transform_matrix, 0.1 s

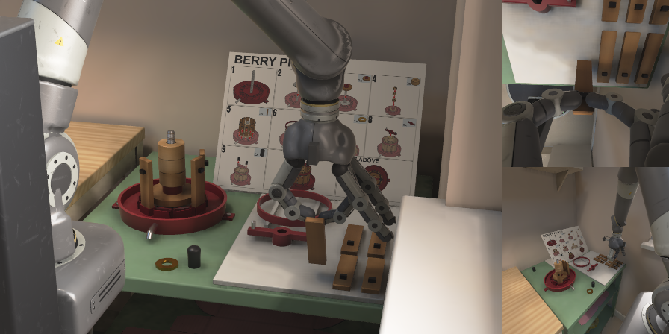R 402 -326 119, 0 -2 -100, 1 -100 2, 5, tips 0 -17 158, 30 111 168, 0 11 160, -30 111 168. Base. Camera -818 -510 683, 91 22 -36, 24 -97 1
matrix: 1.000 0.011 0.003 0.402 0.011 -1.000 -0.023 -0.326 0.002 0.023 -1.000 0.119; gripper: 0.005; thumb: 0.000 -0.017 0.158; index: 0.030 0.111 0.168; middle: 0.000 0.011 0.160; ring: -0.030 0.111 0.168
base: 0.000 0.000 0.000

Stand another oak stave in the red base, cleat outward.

matrix: 0.999 0.051 -0.006 0.400 0.050 -0.999 -0.019 -0.316 -0.007 0.019 -1.000 0.122; gripper: 0.000; thumb: 0.000 -0.015 0.157; middle: 0.000 0.007 0.159; ring: -0.030 0.116 0.164
